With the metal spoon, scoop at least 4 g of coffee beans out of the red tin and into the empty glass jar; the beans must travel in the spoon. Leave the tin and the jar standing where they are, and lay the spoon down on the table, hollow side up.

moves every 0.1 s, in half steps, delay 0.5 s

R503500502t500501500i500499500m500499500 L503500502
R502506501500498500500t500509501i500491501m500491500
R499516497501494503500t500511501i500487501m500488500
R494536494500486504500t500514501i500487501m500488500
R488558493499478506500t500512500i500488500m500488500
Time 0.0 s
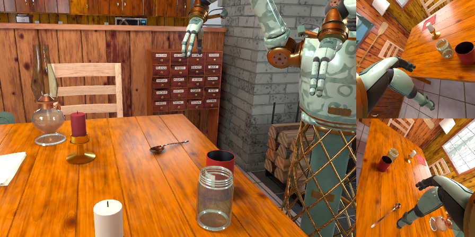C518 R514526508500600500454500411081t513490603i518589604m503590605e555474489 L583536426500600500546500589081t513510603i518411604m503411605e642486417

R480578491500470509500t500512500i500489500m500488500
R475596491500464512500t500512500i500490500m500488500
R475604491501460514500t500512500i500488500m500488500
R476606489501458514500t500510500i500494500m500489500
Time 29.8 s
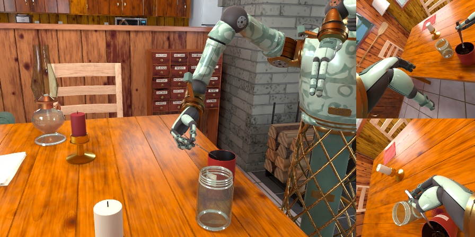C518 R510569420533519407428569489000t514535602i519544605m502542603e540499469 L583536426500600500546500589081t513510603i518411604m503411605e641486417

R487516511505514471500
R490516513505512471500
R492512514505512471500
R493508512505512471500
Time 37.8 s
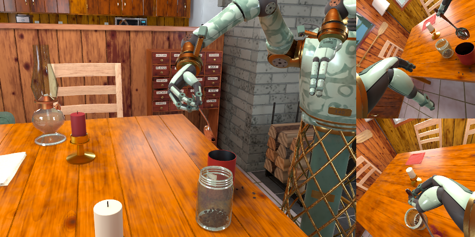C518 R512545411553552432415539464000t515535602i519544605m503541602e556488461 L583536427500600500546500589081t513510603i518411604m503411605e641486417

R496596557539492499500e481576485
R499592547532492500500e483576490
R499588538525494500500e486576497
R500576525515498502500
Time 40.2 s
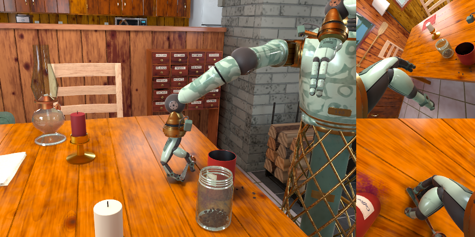C518 R508603443561579495421560490023t510515603i519550605m501551605e546525455 L583536426500600500546500589081t513510603i518411604m503411605e642486417

R486474501m501516500
R487462499499496502500m501511500
R491456500498492503500m501504500
R497462501498494503500
R502472501498494503500
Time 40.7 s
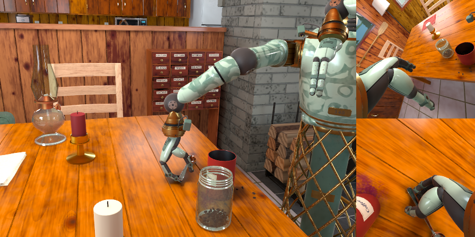C518 R507603443561579495421561490031t512515604i519559606m502558605e545525455 L583536426500600500546500589081t513510603i518411604m503411605e642486417

hold
hold
hold
R503498502
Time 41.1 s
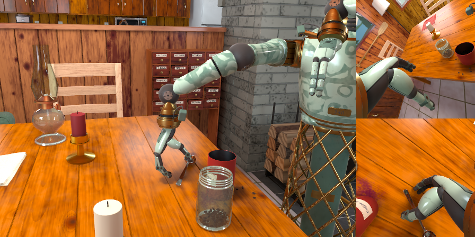C518 R503596443560580496421560487059t513504604i518575605m503575605e544521456 L583536426500600500546500589081t513510603i518411604m503411605e642486417

R505496503t500506500i500496500m500496500 L504500500
R511488504499496502500t500514500i500488500m500488500 L513500498
R519478506497490505500i500488500m500488500 L523500492
R532462509492480510500t500503500i500499500m500499500e525460484 L538500485
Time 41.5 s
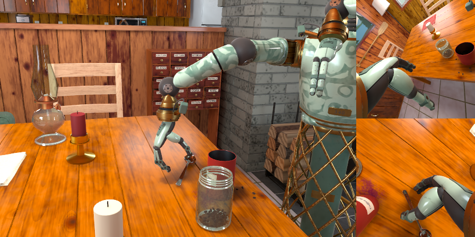C518 R503592443559580497420558485059t513503604i518575605m503575605e544519456 L583536426500600500546500589081t513510603i518411604m503411605e642486417

R548448513489468515500t501511499i499494499m500497499 L553500475
R563442514488460518500t500499500i500498500m500499500 L568500469
R574444516488456518500t501509499i500491499m500494499 L576500467
R579452514487454520500t500498500i500499500m500497500 L570500468
R582464509487452520500t500506499i500496499e550436514 L557500472
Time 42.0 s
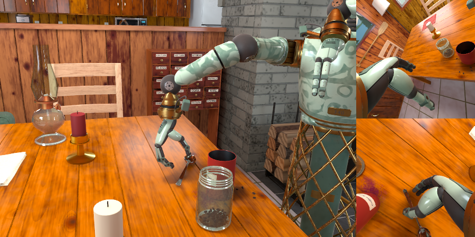C518 R504590443558581498420557481039t513514604i518565605m504566606e546515455 L585536425500600500546500589081t513510603i518411604m503411605e644486416

R581476502488452518500t499497500i500502500e549452511 L538500482
R581486495488452518500e548466508 L524500490
R578498484485452519500t500496501i500503501e542478503 L512500495
R576508471485452519500e532488500
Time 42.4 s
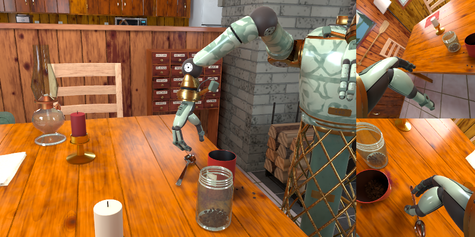C518 R516579446546589505422543455032t513518604i518561605m504564605e557497453 L598536419500600500546500589081t513510603i518411604m503411605e657486410

R572518465487454520500e524500493
R567528462488456518500e519514483
R556542458489460516500e501530473
R541558454488466514500e494550462
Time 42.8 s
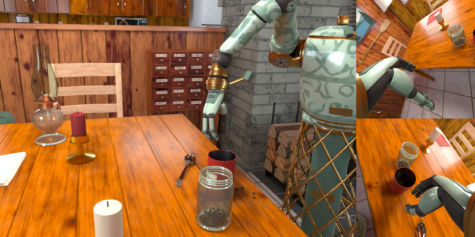C518 R533573446528595509438526426029t513519604i518560605m504562605e568485457 L607536414500600500546500589081t513510603i518411604m503411605e667488408

R527572456490474510500e494572453
R515578460493482508500
R507570472495490504500
R503558483497494501500
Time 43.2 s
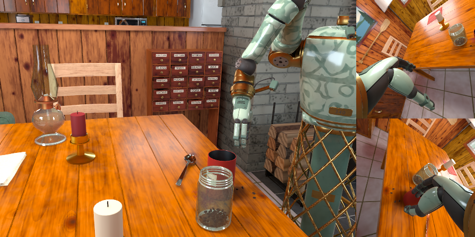C518 R548576439510599506465510407032t513517605i518562605m504562605e575484455 L607536414500600500546500589081t513510603i518411604m503411605e668488408

R499540493
R498522499
R500510500
hold
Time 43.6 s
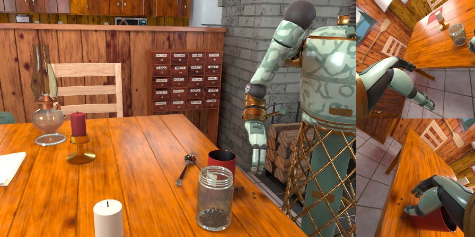C518 R554591429501600501484501401032t513517605i518562605m504562605e575498446 L607536413500600500546500589081t513510603i518411604m503411605e668488408

hold
hold
hold
hold
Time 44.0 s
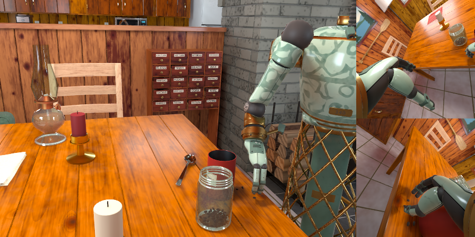C518 R554601426500600500487500401032t513517605i518562605m504562605e573508443 L607536414500600500546500589081t513510603i518411604m503411605e668488408

R498500503 L503500504
hold
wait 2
R501504503 L501500503
R501510503499500502500
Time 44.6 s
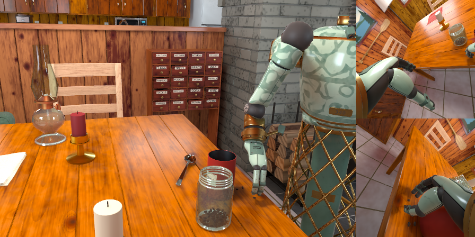C518 R554601426500600500487500401032t513517605i518562605m504562605e573508442 L607536413500600500546500589081t513510603i518411604m503411605e668488408

R499518502
R499520502
R501516503
R501510503
hold
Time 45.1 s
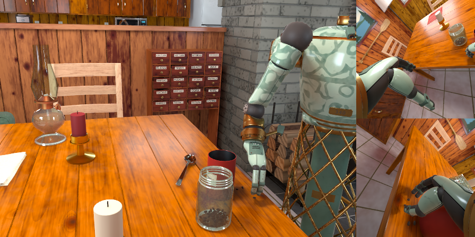C518 R554602426500600500487500401032t513517605i518562605m504562605e573509442 L608536414500600500546500589081t513510603i518411604m503411605e668488408

hold
hold
Rt500505500i500495500m500496500
Rt500506500i500494500m500495500
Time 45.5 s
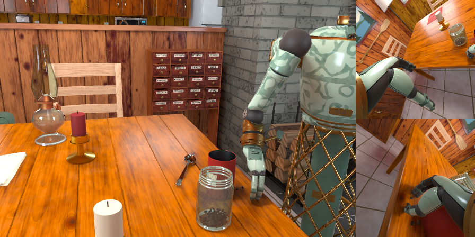C518 R553605426500600500487500401032t513517605i518562605m504562605e572512442 L608536414500600500546500589081t513510603i518411604m503411605e668488408

Ri500494500
Rt500505500i500494500m500495500
Rt500504500i500494500m500495500
Rt500504500i500493500m500495500
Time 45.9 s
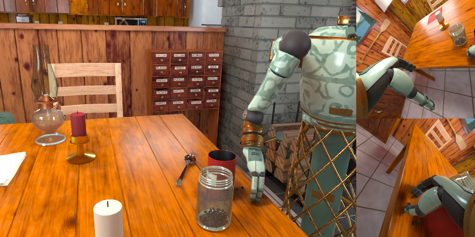C518 R553606426500600500487500401032t513517605i518562606m504562605e572513442 L608536414500600500546500589081t513510603i518411604m503411605e668488408

Rt500505500i500493499m500495500
Rt500505500i500494499m500495500
Rt500505500m500496500
Rt500503499i500497500m500499500
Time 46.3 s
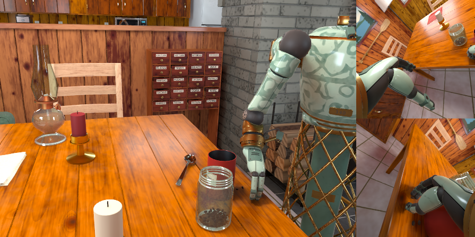C518 R553606426500600500487500401020t513523605i518556606m504555605e572513442 L608536414500600500546500589081t513510603i518411604m503411605e668488408

Rt500508497i500494498m500498499
Rt501511496i499492497m500497498
hold
hold
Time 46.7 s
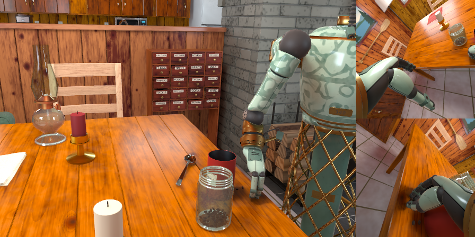C518 R553606426500600500487500401008t513528605i518548605m504549605e572513442 L608536414500600500546500589081t513510603i518411604m503411605e668488408

Rt500496501i500503501m500502501
Rt500499500i501500500m500501501
Rt501504499i500497499m500499500
Rt501506498i500495498 L501500503
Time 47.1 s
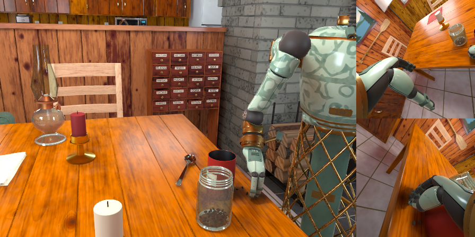C518 R553606426500600500487500401000t513535603i517543604m504546604e572513442 L607536414500600500546500589081t513510603i518411604m503411605e668488408

hold
Rt500494502i500503501m500503501
Rt500498501i500501501m500502501
Rt501503499i500498499m500499500
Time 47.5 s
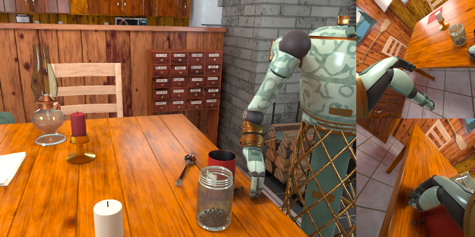C518 R553606426500600500487500401000t513535603i518544604m504546604e572513442 L608536414500600500546500589081t513510603i518411604m503411605e668488408

Rt501508497i500495498
Rt500497501i500503501m500500501
hold
Rt500496502
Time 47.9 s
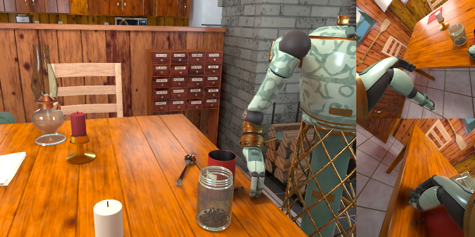C518 R553606426500600500487500401000t512534603i518545604m504547604e572513442 L608536414500600500546500589081t513510603i518411604m503411605e668488408

Rm500501500
hold
hold
hold
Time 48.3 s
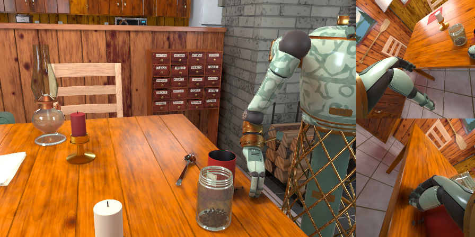C518 R553606426500600500487500401000t513534603i518545605m504546605e572513442 L608536414500600500546500589081t513510603i518411604m503411605e668488408

hold
hold
hold
Rt500499500
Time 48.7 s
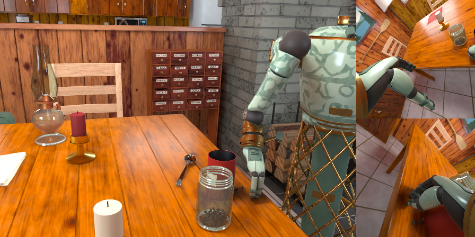C518 R553606426500600500487500401002t512532604i518547605m504547605e572513442 L608536414500600500546500589081t513510603i518411604m503411605e668488408

hold
hold
Rt501500500i500499500m500499500
R501502503493500501500t500504500i500495500m500495500
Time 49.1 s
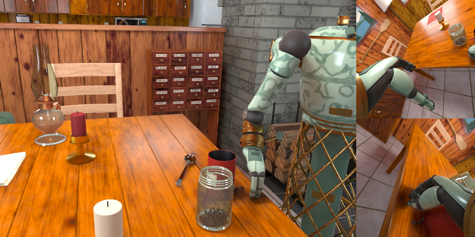C518 R553606426500600500487500401003t512532605i518547605m504547605e572513442 L608536414500600500546500589081t513510603i518411604m503411605e668488408

R501504503487500502500
R501504503485500503500t500505500i500494499m500495500
R501506503486500501500t500506500i500494498m500495500
R500506500490500501500t500506500m500495500
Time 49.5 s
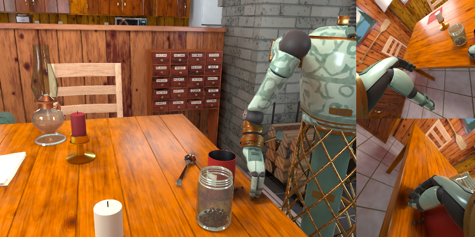C518 R553606426500600500487500401003t512532604i518547605m504547605e572513442 L608536414500600500546500589081t513510603i518411604m503411605e668488408

Rt500507499i500498500m500499500
R498508499t501509497i499494498m500497498
Rt502515495i498491496m500495497
Rt502517494i498490495m501494497
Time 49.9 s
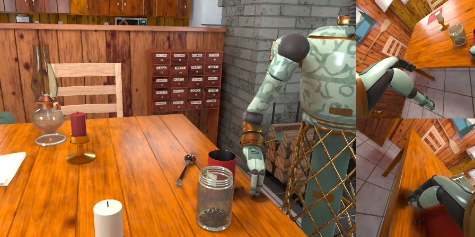C518 R553606426498600491486491401000t512534605i518542606m504542605e571515441 L608536414500600500546500589081t513510603i518411604m503411605e668488408

Ri499490496
hold
Rm500495498
Rt502515495
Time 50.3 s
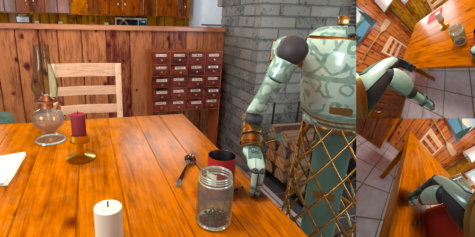C518 R553606426498599488487488402000t512535606i518541605m503540606e571516441 L608536414500600500546500589081t513510603i518411604m503411605e668488408

hold
hold
Rt502515495
hold
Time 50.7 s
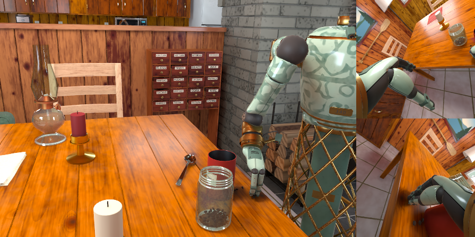C518 R553606426498599488487488402000t512536605i520539605m504539605e571517441 L608536414500600500546500589081t513510603i518411604m503411605e668488408

hold
hold
hold
hold
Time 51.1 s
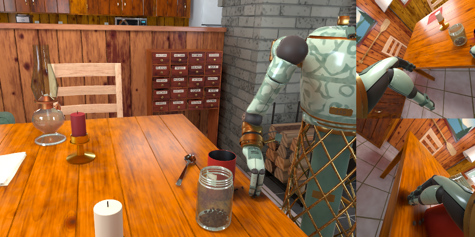C518 R553606426498599488487488402000t512537605i520539605m503539606e571517441 L608536414500600500546500589081t513510603i518411604m503411605e668488408

R500502500
R500498500
R500492500
R501484503
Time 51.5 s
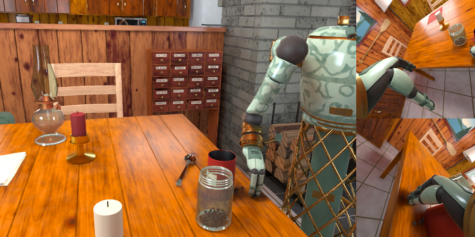C518 R553606426498599488487488402000t512537605i520539605m503539606e571517441 L608536414500600500546500589081t513510603i518411604m503411605e668488408

R503480506
R503480504
R502484501
R502490501t501500500i498503501m500503500
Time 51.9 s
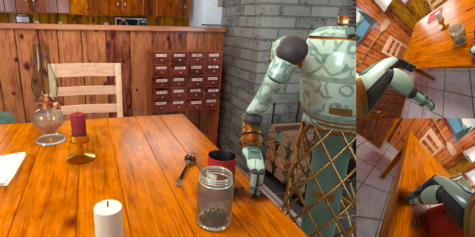C518 R553605425498599488487488402000t512537605i520539605m503539606e571516441 L607536413500600500546500589081t513510603i518411604m503411605e668488408

Rt501500500
Rt500500499
hold
hold
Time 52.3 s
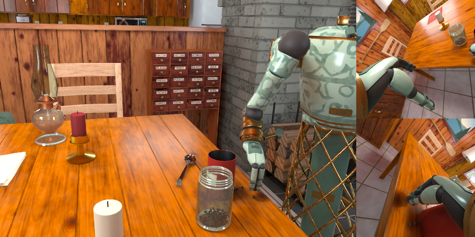C518 R553601426498599488487488402000t512537605i520539605m503539606e572513442 L608536414500600500546500589081t513510603i518411604m503411605e668488408

Rt500502499
Rt501503499i499498499m500500499
hold
Rt501504499i499497499m500499499
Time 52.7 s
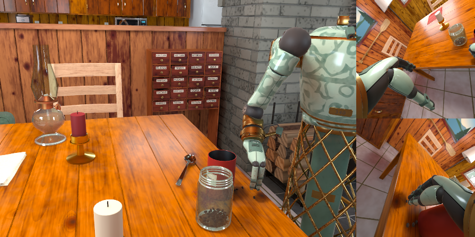C518 R553601426498599488487488402000t512536605i518543606m503542606e572512442 L608536414500600500546500589081t513510603i518411604m503411605e668488408

Rt501505499
hold
Rt501503499i501498499
hold
hold
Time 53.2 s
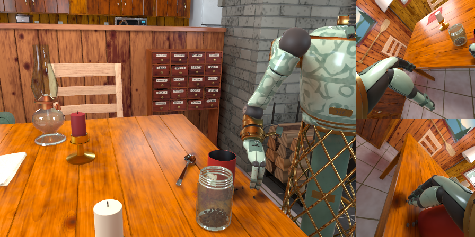C518 R553601426498599488487488402000t512535605i518543605m503542605e572512442 L608536414500600500546500589081t513510603i518411604m503411605e668488408

Rt500504498i500498499m500499500
Ri499497499
Rt500504498
hold
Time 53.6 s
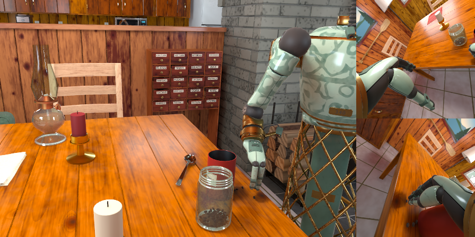C518 R553601426498599488487488402000t512536605i518543606m503541605e572512442 L608536414500600500546500589081t513510603i518411604m503411605e668488408

Rt501504499i500498500
Rt500496501i500508502m500497498
Rt500481503i500524503m501490482
Rt498465501i498538500m502491467
Rt498462499i497537497m501498464
Rt501471497i497524496m501504478
Rt502483497i496511497
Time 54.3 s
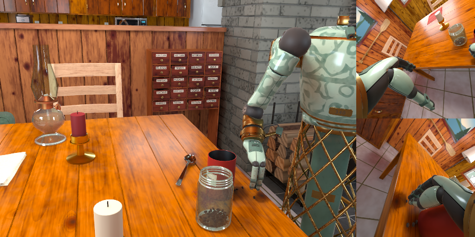C518 R553601426498599488487488402000t512535604i519544606m503541605e572512442 L608536414500600500546500589081t513510603i518411604m503411605e668488408

Rm500502497
Rm500502498
Rt501506501i499493501m500501498
R500500500503500499500t500511497i499489496
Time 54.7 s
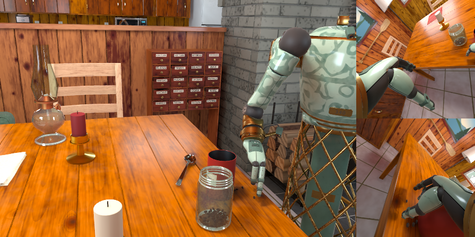C518 R553601426498599488487488402044t510501606i517582606m505533569e572512442 L608536414500600500546500589081t513510603i518411604m503411605e668488408

R498502499505500498500t500512493i499488492
R499504497505500498500t500512488i500488487
R497506496505500498500t500511489i500490490
R498506495507500499500t501512493i501490495
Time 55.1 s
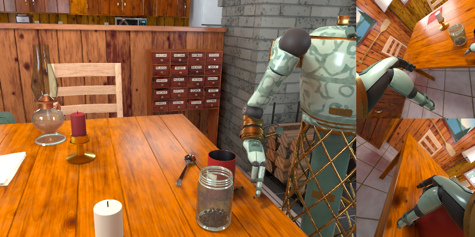C518 R553601426498599488487488402059t512490603i513588604m505536563e572512442 L608536414500600500546500589081t513510603i518411604m503411605e668488408

R497506496507500499500t501510496i501490498
R497506496507500499500t501508499i502489500
R499506497507502499500t501509500i501495500
R499504497505500498500i501495500
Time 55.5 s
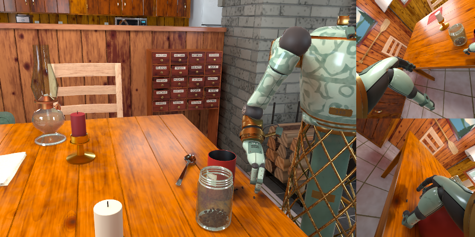C518 R553601425499600492486492401034t513506596i513570595m505536562e572511442 L608536414500600500546500589081t513510603i518411604m503411605e668488408

R500504500504500497500t499498499i500497499
Ri500498500
Rt500501500
Rt501503500
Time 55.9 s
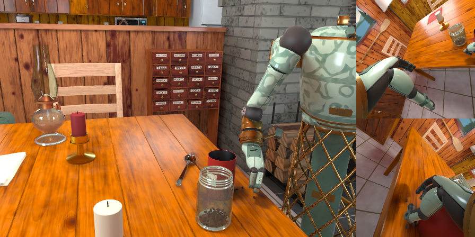C518 R552603424500600498486498401015t514519591i515557592m505536562e573511442 L608536414500600500546500589081t513510603i518411604m503411605e668488408

hold
Rt500501499i500497499
Rt500501500i500499500
R502502501t500503499i500497499
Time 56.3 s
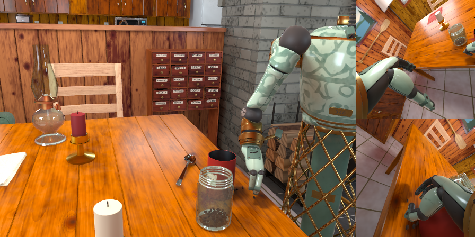C518 R552604424501600500486500401014t513519590i515555591m505536562e572511442 L608536414500600500546500589081t513510603i518411604m503411605e668488408

R502506501t500501500i500501500e493504501
R502512501501500503500e494510499
R500518500
R500520500
R502518501
R502512501
